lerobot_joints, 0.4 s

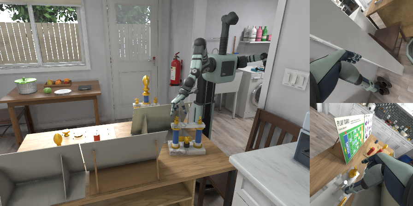R joints 144 35 -34 94 22 -2 52, 396 -655 1036, 31 -3 -95, -21 -98 -3, 55, tips 13 -7 104, 12 85 105, 5 36 62, -8 34 55. L joints 98 132 100 136 72 -27 -117, 218 400 1048, 0 1 -100, -77 64 0, 81, tips 13 10 103, 18 -89 104, 3 -90 105, -11 -90 102. Torso joints 811. Base. Camera 1313 -1290 1507, -83 43 -34, 46 89 1
{"right_j1.pos": 143.7, "right_j2.pos": 35.0, "right_j3.pos": -34.1, "right_j4.pos": 94.1, "right_j5.pos": 21.8, "right_j6.pos": -2.1, "right_j7.pos": 52.5, "right_grip.pos": 68, "right_thumb_x.pos": 12.6, "right_thumb_y.pos": -7.2, "right_thumb_z.pos": 104.0, "right_index_x.pos": 12.3, "right_index_y.pos": 84.6, "right_index_z.pos": 105.2, "right_middle_x.pos": 5.3, "right_middle_y.pos": 36.3, "right_middle_z.pos": 61.9, "right_ring_x.pos": -8.3, "right_ring_y.pos": 33.7, "right_ring_z.pos": 55.0, "left_j1.pos": 98.1, "left_j2.pos": 132.0, "left_j3.pos": 100.0, "left_j4.pos": 135.8, "left_j5.pos": 72.2, "left_j6.pos": -27.3, "left_j7.pos": -117.2, "left_grip.pos": 100, "left_thumb_x.pos": 12.6, "left_thumb_y.pos": 10.3, "left_thumb_z.pos": 103.3, "left_index_x.pos": 17.7, "left_index_y.pos": -89.0, "left_index_z.pos": 104.3, "left_middle_x.pos": 3.4, "left_middle_y.pos": -89.5, "left_middle_z.pos": 105.3, "left_ring_x.pos": -10.6, "left_ring_y.pos": -90.1, "left_ring_z.pos": 102.1, "t1.pos": 811.1, "forward.pos": 0.0, "left.pos": 0.0, "turn_left.pos": 0.0}

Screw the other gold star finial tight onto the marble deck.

{"right_j1.pos": 144.9, "right_j2.pos": 34.2, "right_j3.pos": -36.9, "right_j4.pos": 89.3, "right_j5.pos": 15.3, "right_j6.pos": -14.7, "right_j7.pos": 37.3, "right_grip.pos": 69, "right_thumb_x.pos": 12.6, "right_thumb_y.pos": -7.7, "right_thumb_z.pos": 103.7, "right_index_x.pos": 12.4, "right_index_y.pos": 86.8, "right_index_z.pos": 104.4, "right_middle_x.pos": 5.3, "right_middle_y.pos": 36.3, "right_middle_z.pos": 62.0, "right_ring_x.pos": -8.3, "right_ring_y.pos": 33.7, "right_ring_z.pos": 55.1, "left_j1.pos": 98.1, "left_j2.pos": 131.9, "left_j3.pos": 100.0, "left_j4.pos": 135.8, "left_j5.pos": 72.2, "left_j6.pos": -27.2, "left_j7.pos": -117.2, "left_grip.pos": 100, "left_thumb_x.pos": 12.6, "left_thumb_y.pos": 10.3, "left_thumb_z.pos": 103.3, "left_index_x.pos": 17.7, "left_index_y.pos": -89.0, "left_index_z.pos": 104.3, "left_middle_x.pos": 3.4, "left_middle_y.pos": -89.5, "left_middle_z.pos": 105.3, "left_ring_x.pos": -10.6, "left_ring_y.pos": -90.1, "left_ring_z.pos": 102.1, "t1.pos": 811.1, "forward.pos": 0.1, "left.pos": -0.1, "turn_left.pos": 0.0}
